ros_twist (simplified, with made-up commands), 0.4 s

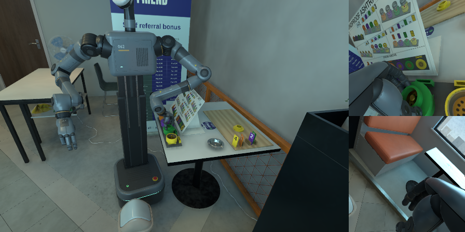R 374 -369 914, -1 -2 -100, 100 9 -1, 34, tips 17 22 123, 26 72 125, 6 72 124, -13 40 67. L 213 197 825, 0 1 -100, 55 -83 -1, 43, tips 24 -16 123, 26 -78 125, 6 -73 124, -14 -43 57. Base. Camera 1210 -183 1484, -81 34 -48, 37 93 5

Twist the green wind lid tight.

right_twist: {linear: {x: 0.000, y: 0.000, z: 0.000}, angular: {x: 0.00, y: 0.00, z: 0.00}}
right_gripper: {position: 0.035}
right_thumb: {thumb_x: 0.000, thumb_y: 0.000, thumb_z: 0.000}
right_index: {index_x: 0.000, index_y: 0.000, index_z: 0.000}
right_middle: {middle_x: 0.000, middle_y: 0.000, middle_z: 0.000}
right_ring: {ring_x: 0.000, ring_y: 0.000, ring_z: 0.000}
left_twist: {linear: {x: 0.004, y: 0.002, z: 0.000}, angular: {x: 0.00, y: 0.00, z: 0.00}}
left_gripper: {position: 0.059}
left_thumb: {thumb_x: -0.013, thumb_y: 0.017, thumb_z: 0.000}
left_index: {index_x: 0.001, index_y: -0.011, index_z: 0.000}
left_middle: {middle_x: 0.000, middle_y: -0.028, middle_z: 0.000}
left_ring: {ring_x: 0.000, ring_y: 0.003, ring_z: 0.013}
cmd_vel: {linear: {x: 0.000, y: 0.000}, angular: {z: 0.000}}
